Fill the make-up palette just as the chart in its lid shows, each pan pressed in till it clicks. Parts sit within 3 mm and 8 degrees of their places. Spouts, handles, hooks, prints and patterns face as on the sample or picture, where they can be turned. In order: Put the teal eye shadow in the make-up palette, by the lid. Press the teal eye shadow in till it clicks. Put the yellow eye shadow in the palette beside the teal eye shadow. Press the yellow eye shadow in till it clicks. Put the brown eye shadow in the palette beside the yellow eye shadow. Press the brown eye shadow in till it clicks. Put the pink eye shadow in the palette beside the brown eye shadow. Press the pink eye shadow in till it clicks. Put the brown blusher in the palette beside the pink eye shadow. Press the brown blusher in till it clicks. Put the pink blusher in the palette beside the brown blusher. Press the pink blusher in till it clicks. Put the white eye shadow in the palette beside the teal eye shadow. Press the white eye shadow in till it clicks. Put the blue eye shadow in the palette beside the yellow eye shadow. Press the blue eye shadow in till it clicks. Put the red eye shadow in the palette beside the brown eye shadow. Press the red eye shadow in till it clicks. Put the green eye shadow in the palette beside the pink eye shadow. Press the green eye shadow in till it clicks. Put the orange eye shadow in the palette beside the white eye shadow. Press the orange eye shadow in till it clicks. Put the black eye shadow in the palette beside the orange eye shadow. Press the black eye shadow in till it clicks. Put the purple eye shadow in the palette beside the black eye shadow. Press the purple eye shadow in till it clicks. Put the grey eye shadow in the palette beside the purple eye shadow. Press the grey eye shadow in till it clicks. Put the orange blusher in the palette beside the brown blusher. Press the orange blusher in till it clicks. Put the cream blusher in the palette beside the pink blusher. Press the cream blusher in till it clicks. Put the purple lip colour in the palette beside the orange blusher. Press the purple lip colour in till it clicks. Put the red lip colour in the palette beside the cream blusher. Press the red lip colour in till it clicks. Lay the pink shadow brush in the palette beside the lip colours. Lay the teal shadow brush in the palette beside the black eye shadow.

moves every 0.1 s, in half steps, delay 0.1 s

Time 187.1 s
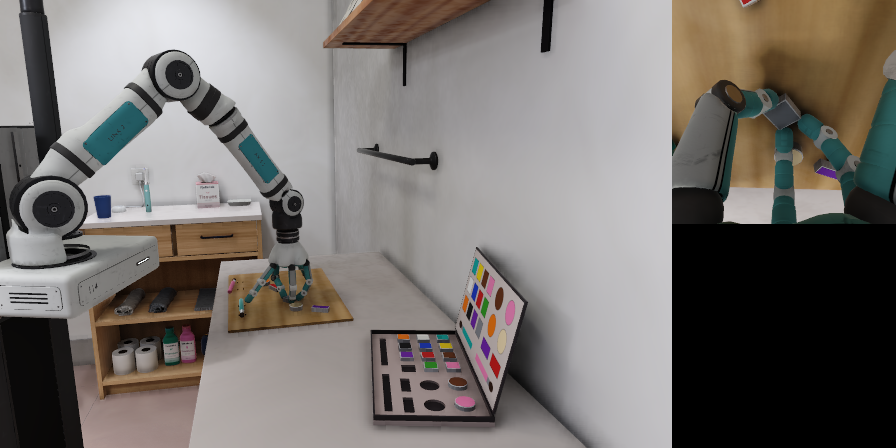C512 R467616562500600500577500437027t500478646i611464630m513518646r488517646l388464630e412478520

R499488497i496501504l504501504
R499476497i498500502
R505466491502496501500m499497499l504501503
R511464481502492501500m499497498l502501502
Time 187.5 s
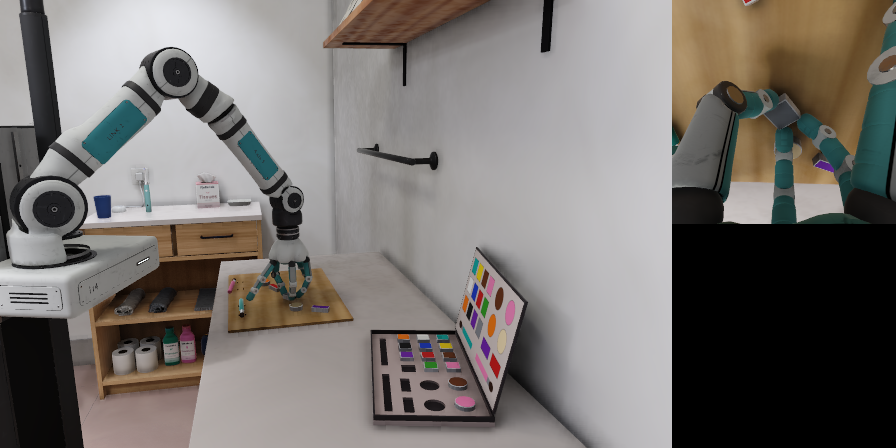C512 R467613562500600500577500437027t500478647i608465634m512517647r488517647l392465633e411477519

R525470463500490500500
R537482445500488500500t500504498l501501501
R549492429500486500500l499500499
R557496417500484500500
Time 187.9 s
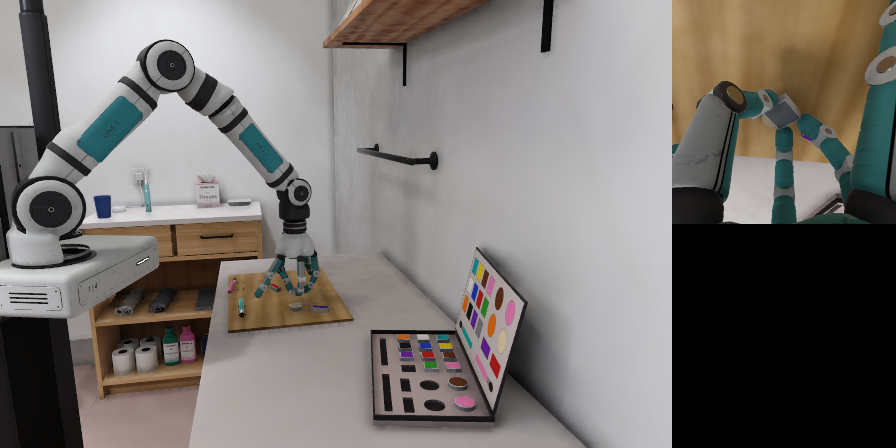C512 R473608553499600500583501444026t500478647i607465635m513517647r488517647l394466636e411474514

R560498412498484499500l500500499
R561498410498486499500l502500501
R560498412501486498500l503501502
R560498412501486498500
